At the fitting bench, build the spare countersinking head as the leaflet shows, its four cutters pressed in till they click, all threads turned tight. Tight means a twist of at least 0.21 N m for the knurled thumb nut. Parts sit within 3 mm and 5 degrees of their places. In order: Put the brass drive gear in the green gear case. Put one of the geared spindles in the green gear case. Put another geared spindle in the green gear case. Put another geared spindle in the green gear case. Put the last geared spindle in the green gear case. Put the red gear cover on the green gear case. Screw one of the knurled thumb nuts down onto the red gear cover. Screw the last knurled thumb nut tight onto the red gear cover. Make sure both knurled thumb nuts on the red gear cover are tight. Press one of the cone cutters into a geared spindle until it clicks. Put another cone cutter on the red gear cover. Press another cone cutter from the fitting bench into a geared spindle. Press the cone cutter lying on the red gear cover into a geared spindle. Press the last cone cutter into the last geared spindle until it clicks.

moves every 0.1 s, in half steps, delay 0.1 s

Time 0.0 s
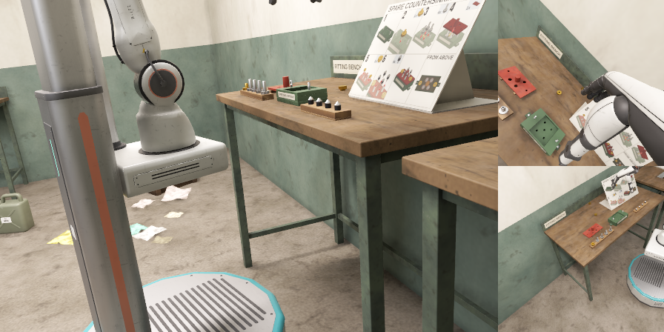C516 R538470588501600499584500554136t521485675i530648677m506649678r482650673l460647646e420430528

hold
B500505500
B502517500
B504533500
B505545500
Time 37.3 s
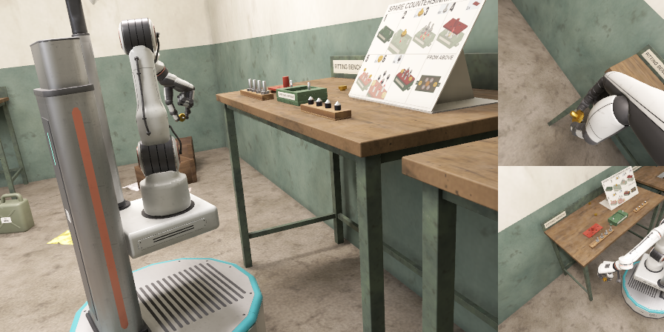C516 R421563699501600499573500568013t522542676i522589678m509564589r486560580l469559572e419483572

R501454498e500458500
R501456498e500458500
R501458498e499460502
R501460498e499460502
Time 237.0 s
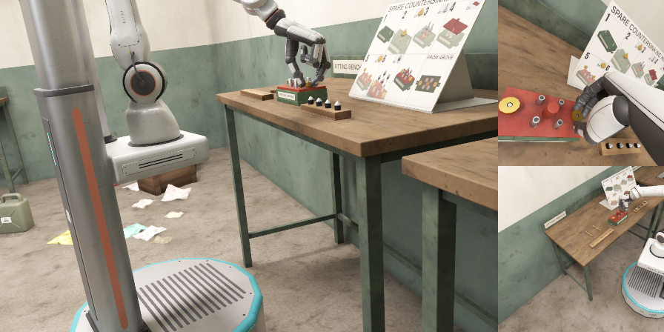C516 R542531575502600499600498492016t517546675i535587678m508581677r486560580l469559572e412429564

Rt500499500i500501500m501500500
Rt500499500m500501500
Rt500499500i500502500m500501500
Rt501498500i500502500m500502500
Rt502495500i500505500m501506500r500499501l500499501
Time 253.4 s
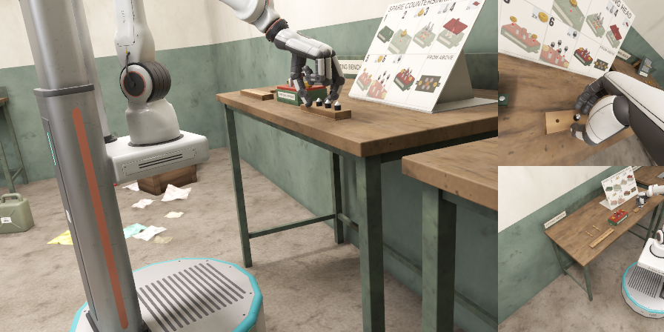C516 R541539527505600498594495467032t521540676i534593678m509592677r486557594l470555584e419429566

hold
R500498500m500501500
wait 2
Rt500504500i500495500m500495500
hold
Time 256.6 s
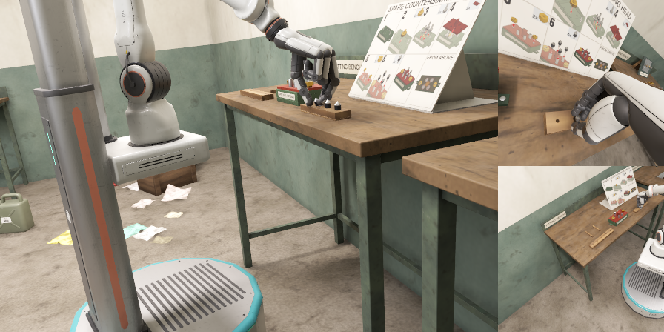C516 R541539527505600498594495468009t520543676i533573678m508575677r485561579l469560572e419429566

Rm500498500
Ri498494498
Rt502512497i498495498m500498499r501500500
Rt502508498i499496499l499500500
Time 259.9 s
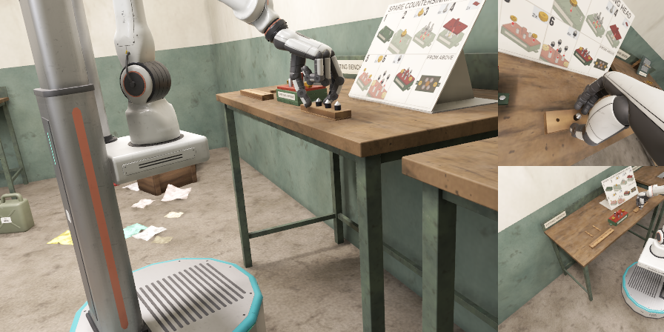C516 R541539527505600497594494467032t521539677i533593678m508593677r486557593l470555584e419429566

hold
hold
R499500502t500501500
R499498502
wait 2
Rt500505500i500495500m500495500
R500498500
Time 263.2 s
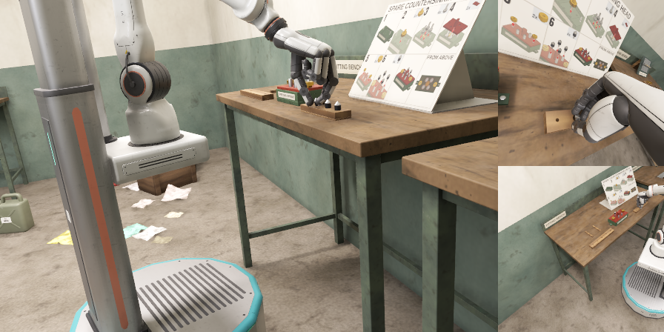C516 R541537527505600497594495467005t520549676i534577678m508573676r486561579l469559572e416429567

R494438541502504504500
R491448567502506504500t501508499
R492464589502508507500t501509497
R491476599504510508500
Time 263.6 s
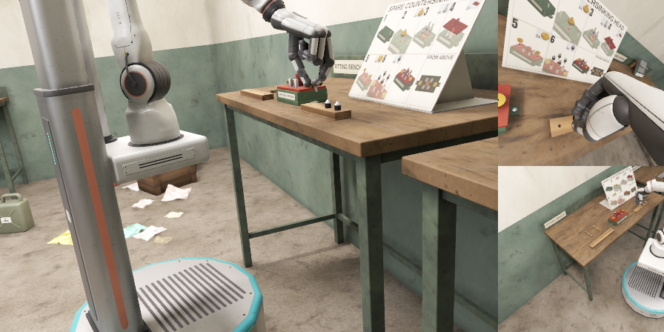C516 R540525539503600499593497463004t520549676i534576679m508572677r486561579l469559572e408430567

R491478597504510508500t501511497i499492497m500495498
R490478598504510508500
R490476601504510508500
R491478599505508509500
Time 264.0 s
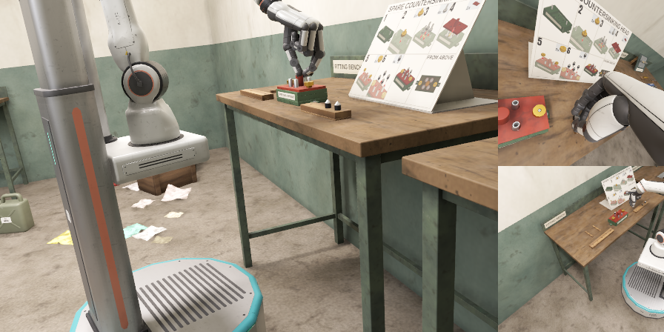C516 R537520560498600500590502456003t520549676i535575678m509572677r486561579l469559572e406430564

R493478598505508509500
R491484594505508509500
R492492582505508506500
R494510554504504505500
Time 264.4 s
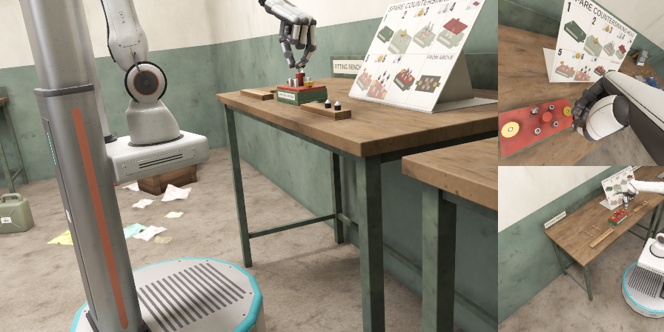C516 R535516580493600503586507450003t520549676i535575678m509572677r486561579l469559572e411429562

R498524526
R498522506503500502500
hold
hold
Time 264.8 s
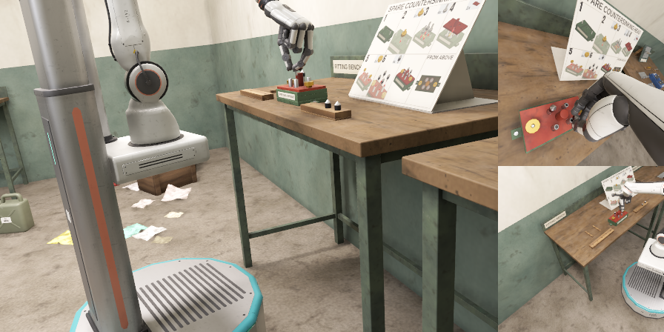C516 R534520586491600504585509449003t520549676i535575678m509572677r486561579l469559572e414429563

R500498500
R500500500
R498506499
R498514496501500498500
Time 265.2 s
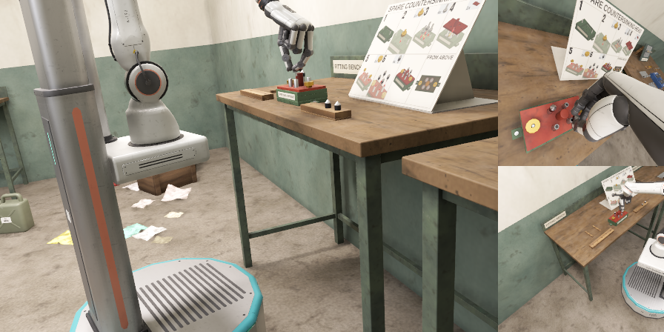C516 R534520586491600504585510449003t520549676i535575678m509572677r486561579l469559572e414429563

R498518496
R498516499
hold
R498510499
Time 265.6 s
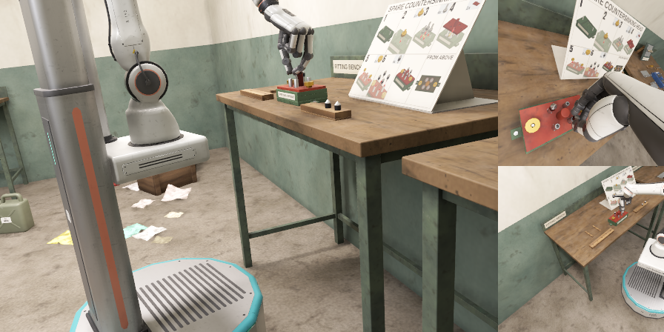C516 R534522585492600505586509449003t520548676i535574678m509571676r486561579l469559572e413429563

R498510499
hold
R500508500
R500502500
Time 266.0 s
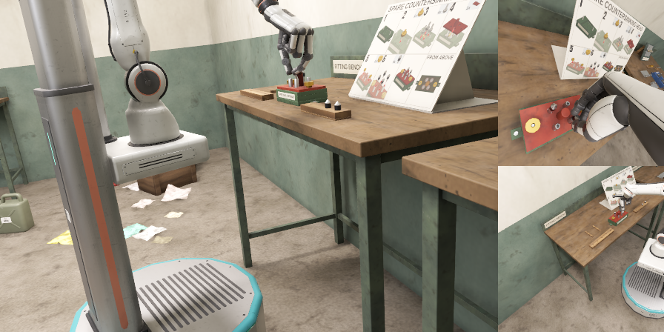C516 R534522585492600505586509449003t519548676i534574678m509570676r486561579l469559572e413429563

R498496499
R498490499
R500488500
R500490500
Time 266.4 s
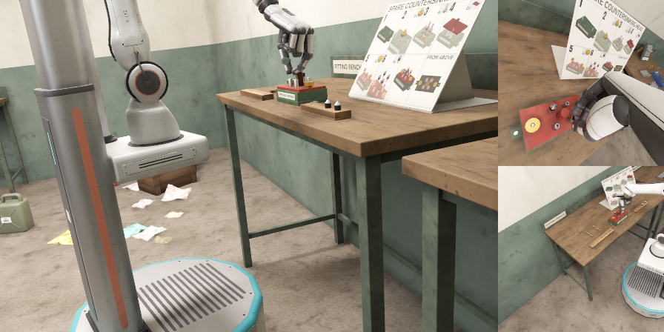C516 R534521585492600505585509449003t519548676i535574678m509571676r486561579l469559572e413429563

hold
hold
hold
R498506499499500502500
R498514499
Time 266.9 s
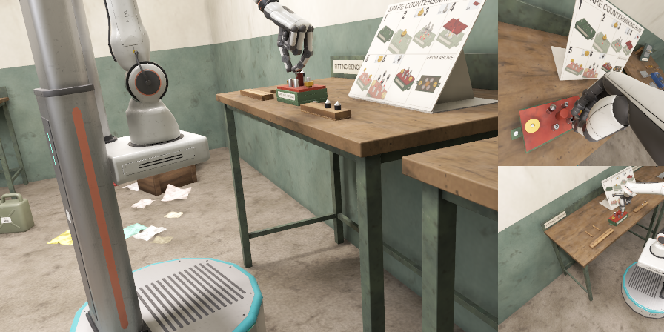C516 R534520585492600505586509449003t519548676i535574678m509571676r486561579l469559572e413429563

R498516499
R498514499
hold
hold
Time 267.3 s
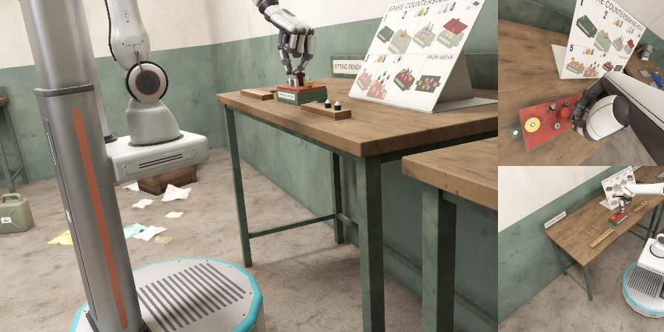C516 R534522585492600504586509449003t519547677i534574678m509570676r486561579l469559572e414429563

Rt502513497i498495499
hold
hold
R500504497
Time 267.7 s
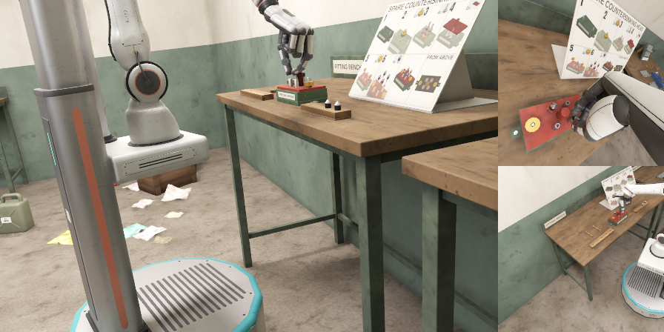C516 R534522585492600504586509449003t520547677i534574678m509570676r486561579l469559572e414429563

R500496497
R498492499
R500488500
R500490500
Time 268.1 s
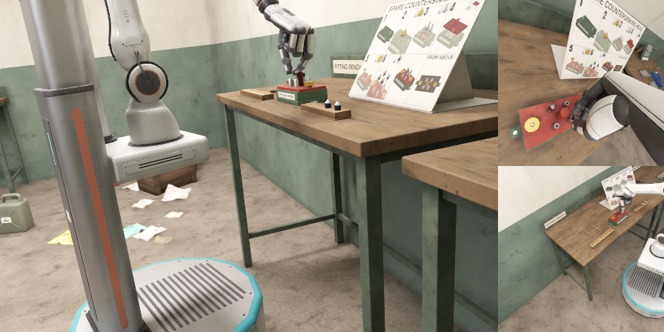C516 R534521585491600504585510449003t520549677i534575679m509571677r486561579l469559572e413429563

hold
hold
R500506497
R500512497501500498500
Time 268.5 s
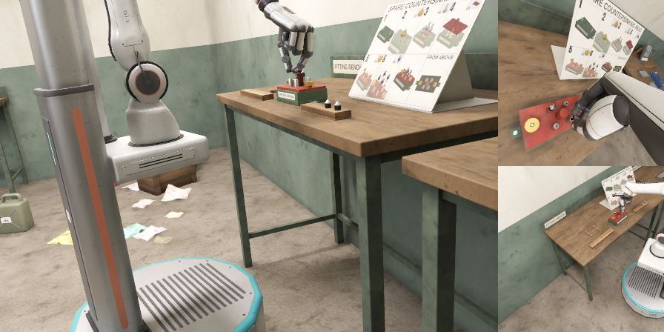C516 R534521585491600504585510449003t520549677i534575679m509571677r486561579l469559572e413429563

R498516499
R498514499
hold
Rt501512496m500498499
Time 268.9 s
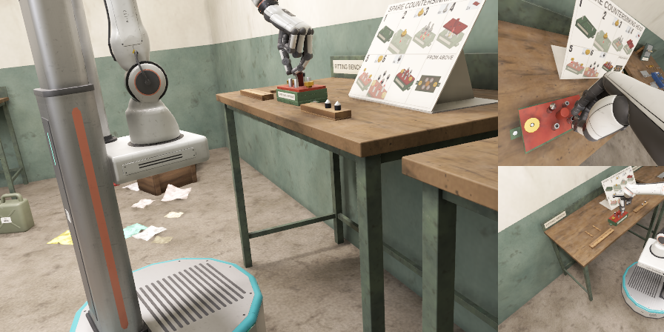C516 R534522585492600505586509449003t520548677i534575679m509570676r486561579l469559572e413429563

hold
hold
R498506499m500499500
R498498499
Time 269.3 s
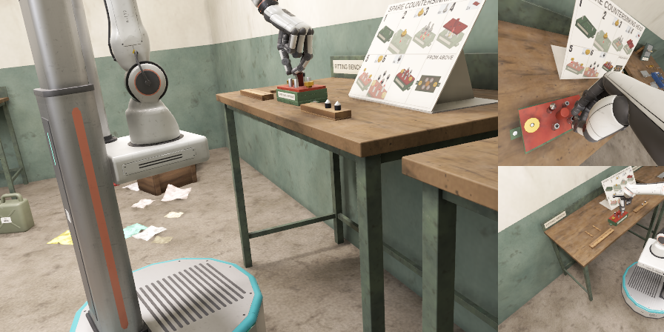C516 R534522585492600505586509449003t520548676i534575679m509570676r486561579l469559572e413429563

R500492500
R500488500
hold
hold
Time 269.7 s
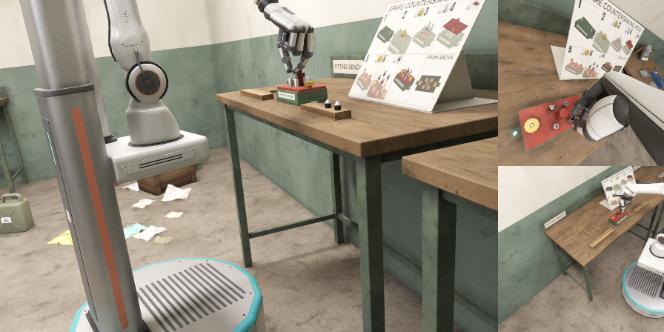C516 R534520585492600505585509449003t520549676i534576679m509571677r486561579l469559572e413429563

hold
R501502498501500498500
R502508497504500498500t500511497i498492497
R502514497504500498500
R500516497
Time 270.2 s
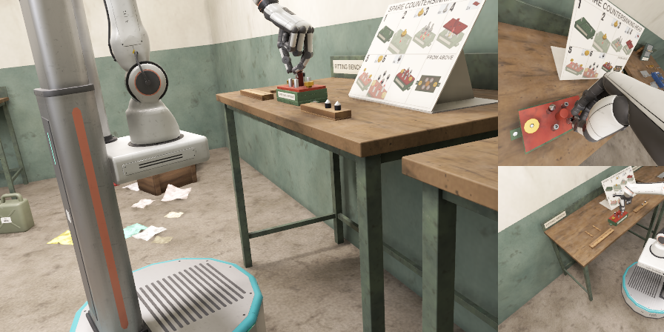C516 R535522585493600506586509449003t520549676i535575679m509571677r486561579l469559572e412429563

R498512499
R500512500500500500500
R499504502
hold
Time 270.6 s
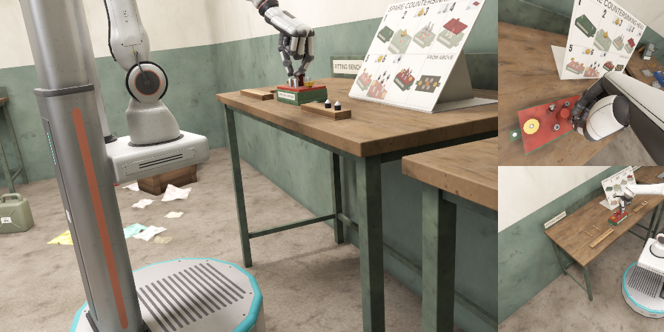C516 R535524585493600507586509449003t519549676i535575679m509571677r486561579l469559572e413429563

Rt502513496i497491496m500496498l500500501
R497510500t503521493i496488495m499492496r500500501
R496520502t503524492i496486494m499491495
R496526502499500502500i496485494
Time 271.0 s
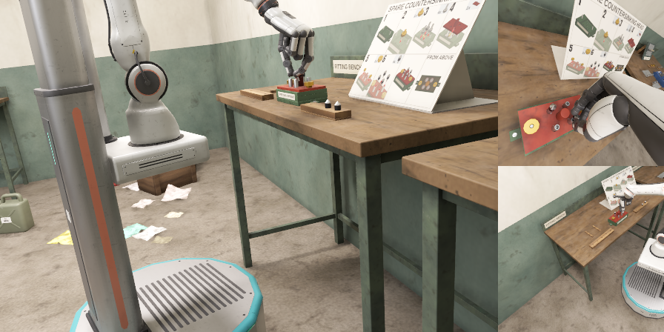C516 R535525585494600507586509450001t519550676i535576679m508570676r486561580l468559573e413429563

R495530504r499500499
R496530502t505523492i495486494m500493497
R496528502l501500499
R496516502
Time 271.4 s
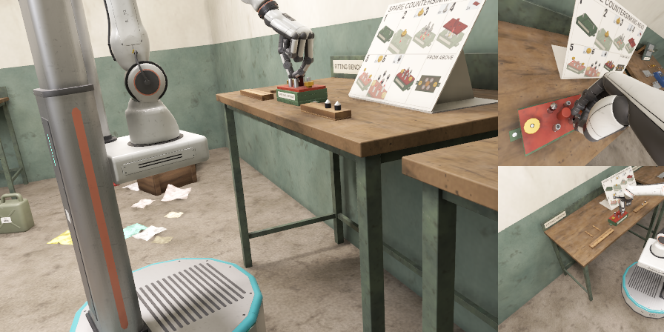C516 R535525585494600506586508450000t519551675i535576679m508568675r485561580l468559573e413429563

R496504502
R498502503
hold
hold
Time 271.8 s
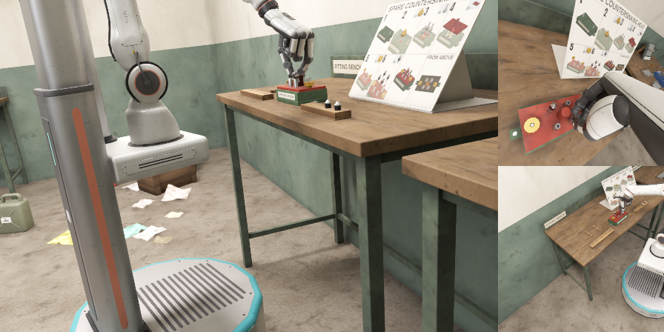C516 R534525585493600506586509449000t520552675i535578679m509568675r485561579l469559572e413429563

Rt502516495i497487496m499495498
Rt501506499i499496499m500498499
Rt500499500i500501500m500501500l500500501
Rt500498500m501502500l500500501
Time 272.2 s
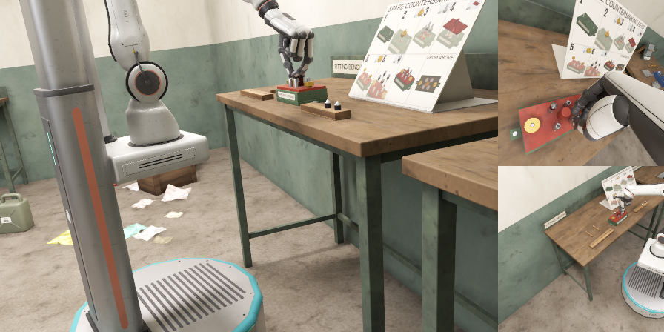C516 R534525585493600506586509449000t520552676i536579680m508568675r485561579l469559572e413429563

Rt500498499i499501499m500503500l501500500
Rt500498500i499502499m500504501l501500499
Rt500494500i500507499m500511502r500499502l501499501
Rt501488501i501515500m500518502r500500505l500500504
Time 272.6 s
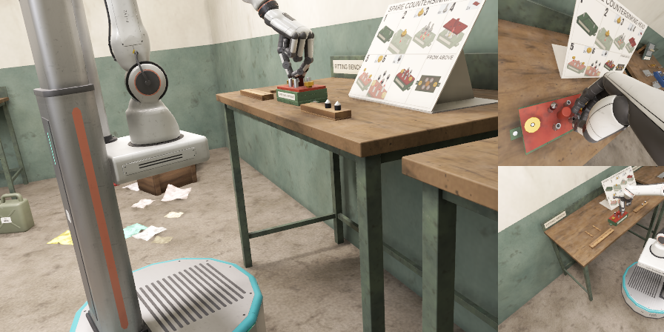C516 R534525585493600506586509449005t520549675i535583679m508570674r485561579l468559572e413429563

Rt501488501i500515499m500528503r500498505l501498505
Rt501494501i497509498r501497509l501498508
Rt500500501i498500499m500508501l501499505
Ri499496500m501498500r500501505l500501504
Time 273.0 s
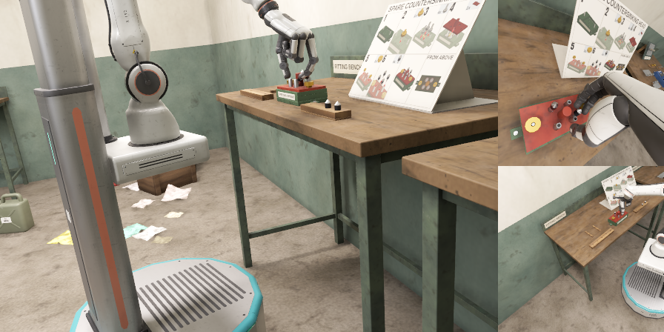C516 R534525585493600506586509449038t521538676i534598677m508598677r486558588l469556580e413429563

Rt500502500m501496500r500500503l501500502
Rr500500503l501500502
hold
Rl500499501
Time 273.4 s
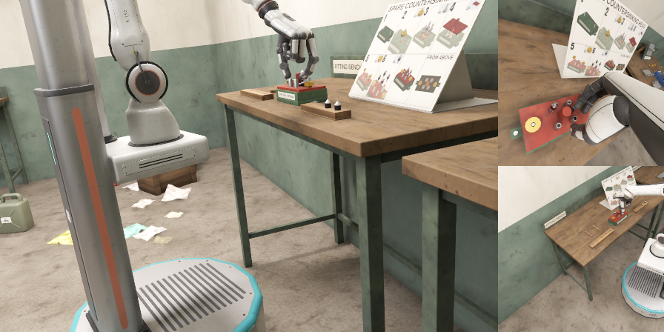C516 R534525585493600506586509449032t521540677i534594678m509594677r486558593l469556584e413429563

Rl500499501
hold
R498496499l501499501
R498480499
R501462496500498500500
R503452477498492499500
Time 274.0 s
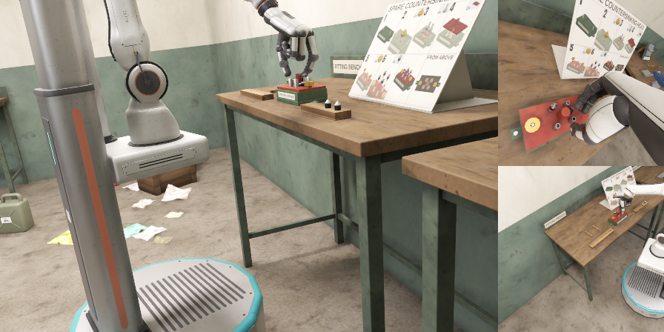C516 R534521585493600506586509450032t521540677i534594678m509594677r486558593l470555585e412429562

R507456455500484497500
R508480431501474496500
R510506412499468494500
R511518407499468494500
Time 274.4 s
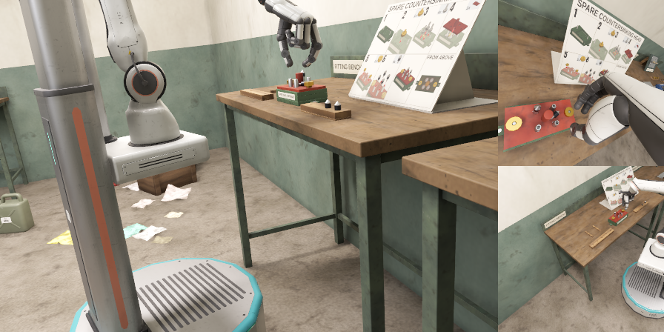C516 R536517571495600504594507466032t521540677i534594678m509594677r486558593l470555585e406430564

R512520413499470494500
R512518416498470493500
R511516420498472493500
R510516425499474494500
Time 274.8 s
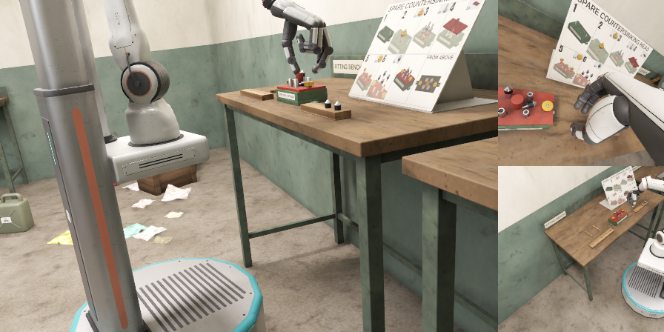C516 R539520553497600503599503488032t521540677i534594678m509594677r486558593l470555585e409430567

R510516422498474493500
R509516423498474493500
R510516422496472495500
R511516417496470495500
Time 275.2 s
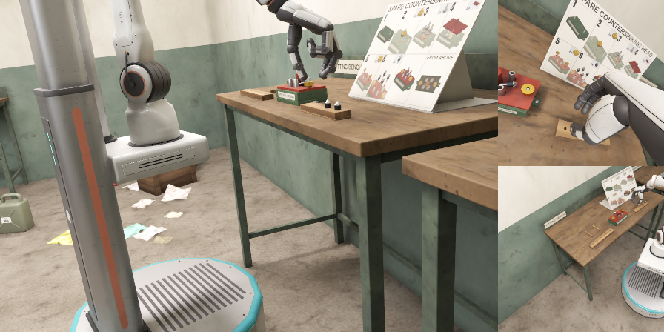C516 R541524536500600502600500509032t521540677i534594678m509594677r486558593l470555585e419429566

R512518413498468493500
R513518411498468493500
R510522425498474496500
R505528454498484499500
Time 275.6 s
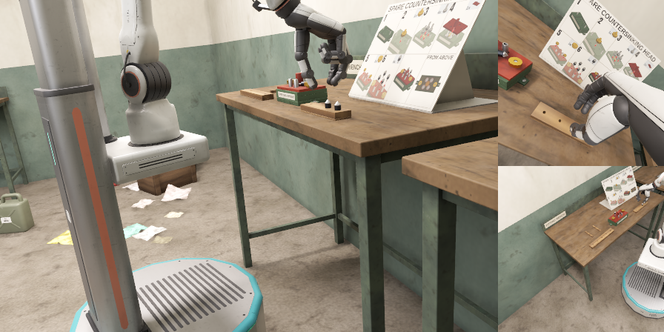C516 R544528517504600501595496531032t521540677i534594678m509594677r486558593l470555585e432430557

R500528480498492499500
hold
R499502502
hold
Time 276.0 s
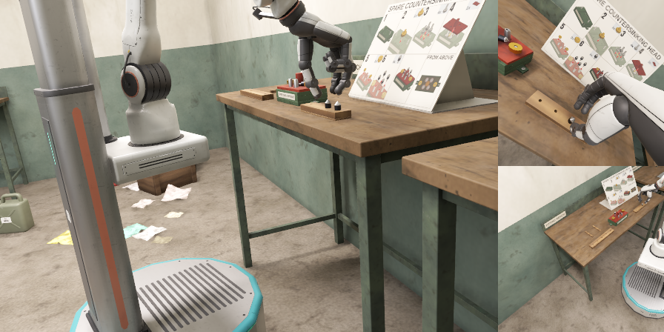C516 R545532515504600501594496534032t521540677i534594678m509594677r486558593l470555585e435431555

hold
R499516502
R499532502
R499538502
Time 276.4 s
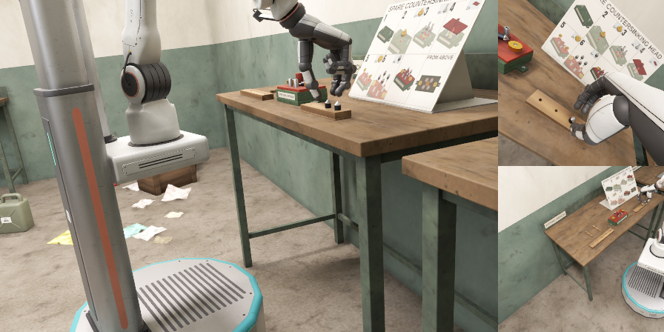C516 R545536515504600501594496534032t521540677i534594678m509594677r486558593l470555585e436431554

R497532500498502499500
R497518500
hold
hold
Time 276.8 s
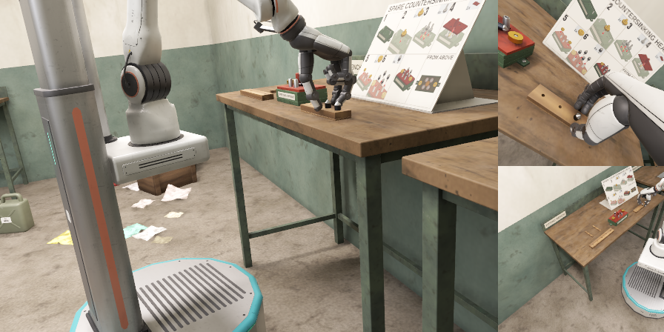C516 R544540515505600500594496533032t521540677i534593678m509593677r486558593l470555585e437431553

Rm499500501
R499498502
hold
R500498500
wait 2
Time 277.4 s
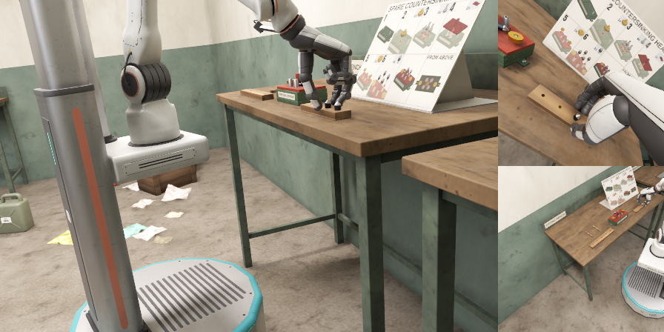C516 R544540515504600500594496533032t521540677i534593678m508593678r486558593l470555585e437431553

R499498502t500503500i500498500m500497500
Rt500505500i500496500m500495500
Rm501499500
Rt500504500i500496500
Rt500504500i500496500
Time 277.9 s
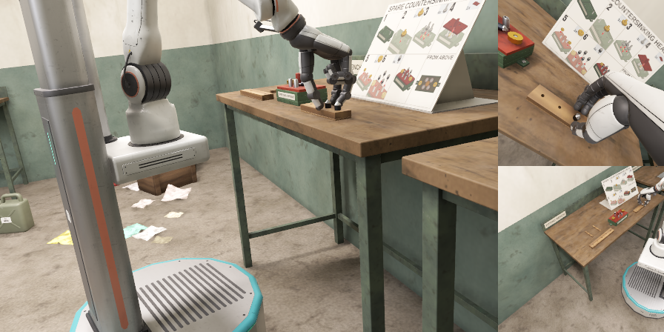C516 R545540515505600500594496533025t521545677i534590678m509593679r486558593l470555585e437431553

Rt500504500i500496500m500500499
Rt500504500i500496500
Rt500504500i500496500
Rt500499500i500496500
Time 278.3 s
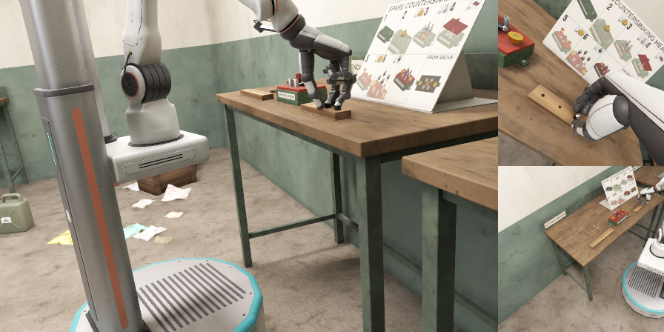C516 R544540515504600500594496533019t521548677i534585678m509593678r486558593l470555585e437431553

Ri500495500
Ri500495500
Ri500495500
Ri500495500
